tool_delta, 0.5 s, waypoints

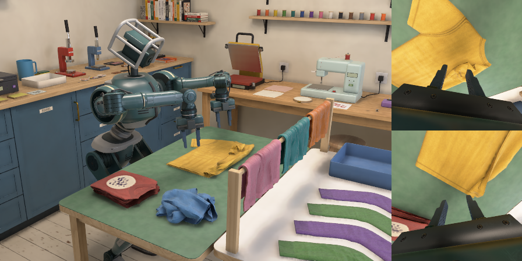R -14 624 1598, 9 99 -7, 98 -8 18, 45. L 143 626 1875, 11 99 -7, 96 -8 28, 45. Base. Camera 1534, 0 33 94, 100 0 0

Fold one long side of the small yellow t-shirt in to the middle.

R466557539507505558500 L441532540508505566500
